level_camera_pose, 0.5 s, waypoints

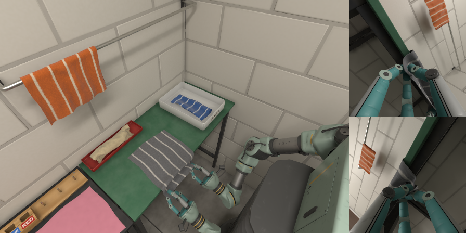R 67 852 483, -74 -37 56, -29 93 22, 5, tips 0 4 144, -14 7 137, -11 -7 144. L -45 838 338, -72 -37 58, 29 -93 -23, 0, tips 0 8 148, 5 -4 148, -5 -5 148. Base. Camera 1625, -2 72 70, 100 3 0
R517713371426463556471593522005t500500500i500500500m500500500 L489709334428463558529407477000t500500500i500500500m500500500 B500500500

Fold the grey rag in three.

R518701370422481560485598512046t500525479i487477479m539490468 L490699335422481560515402488053t500465474i464523459m538525458
